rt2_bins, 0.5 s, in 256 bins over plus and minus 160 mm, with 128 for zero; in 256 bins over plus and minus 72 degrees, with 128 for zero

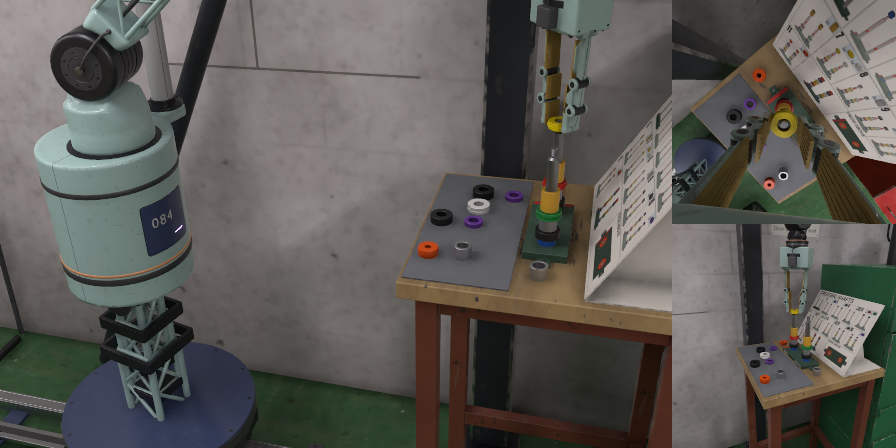R 883 294 1081, 0 0 -100, 85 -53 0, 42. Base. Camera 1267 -1086 1653, -47 73 -49, 86 51 -5

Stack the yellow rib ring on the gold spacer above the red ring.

0 128 128 84 128 128 128 201 128 128 128
